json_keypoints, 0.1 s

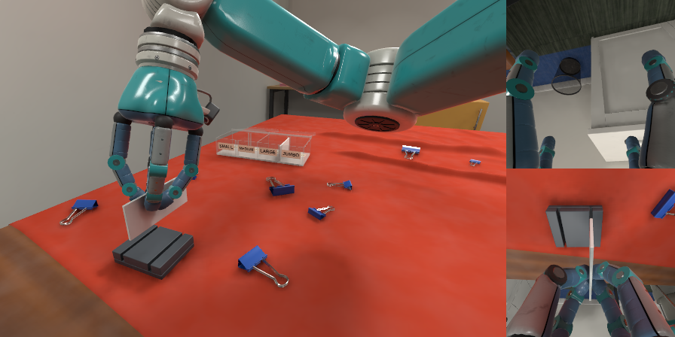R 384 -142 828, -15 32 -93, -92 31 25, 1, tips 0 -7 122, 7 0 123, 0 7 123, -8 0 122. L 476 286 904, 36 4 -93, -74 63 -26, 126, tips 0 73 123, 73 0 123, 0 -73 123, -73 0 123. Base. Head -43 22. Camera 146 -63 951, 68 -63 -37, -68 -73 0
{"right": {"points": [402.0, -180.5, 940.1, 393.5, -145.0, 825.3, 374.1, -138.5, 830.7], "thumb": [0.0, -7.5, 122.3], "index": [7.3, 0.0, 123.0], "middle": [0.0, 7.1, 122.9], "ring": [-7.9, 0.0, 122.2]}, "left": {"points": [432.3, 281.4, 1016.0, 422.1, 332.1, 885.4, 529.4, 240.5, 923.1], "thumb": [0.0, 72.7, 123.1], "index": [72.8, 0.0, 123.1], "middle": [0.0, -72.8, 123.1], "ring": [-72.8, 0.0, 123.1]}, "base": [0.0, 0.0, 0.000], "head": [-0.749, 0.380]}

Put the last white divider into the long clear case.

{"right": {"points": [403.4, -182.7, 940.9, 395.0, -146.9, 826.2, 376.7, -140.5, 831.3], "thumb": [0.0, 4.9, 114.4], "index": [-12.2, 0.0, 110.1], "middle": [0.0, -12.4, 110.0], "ring": [9.7, 0.0, 110.6]}, "left": {"points": [432.2, 281.4, 1016.1, 421.9, 332.1, 885.5, 529.3, 240.5, 923.2]}, "base": [0.1, 0.0, 0.000]}
